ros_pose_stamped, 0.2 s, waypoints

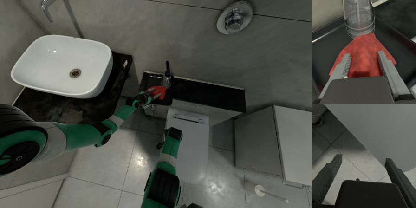R 331 63 668, 0 0 -100, 0 -100 0, 80. L 424 385 700, 78 25 -57, 30 -95 0, 50. Base. Camera 228 49 1465, 18 31 -93, 87 -50 0
right_pose: {position: {x: 0.3311, y: 0.0633, z: 0.6682}, orientation: {x: -1.000, y: 0.000, z: -0.001, w: 0.000}}
right_gripper: {position: 0.0800}
left_pose: {position: {x: 0.4240, y: 0.3854, z: 0.7005}, orientation: {x: -0.876, y: -0.136, z: -0.456, w: 0.072}}
left_gripper: {position: 0.0502}
base: {forward: 0.0000, left: 0.0000, turn_left: 0.000}

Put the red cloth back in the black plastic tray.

right_pose: {position: {x: 0.3309, y: 0.0632, z: 0.6681}, orientation: {x: -1.000, y: 0.000, z: -0.001, w: 0.000}}
left_pose: {position: {x: 0.3957, y: 0.3763, z: 0.7395}, orientation: {x: -0.876, y: -0.137, z: -0.456, w: 0.072}}
base: {forward: 0.0001, left: 0.0000, turn_left: 0.000}
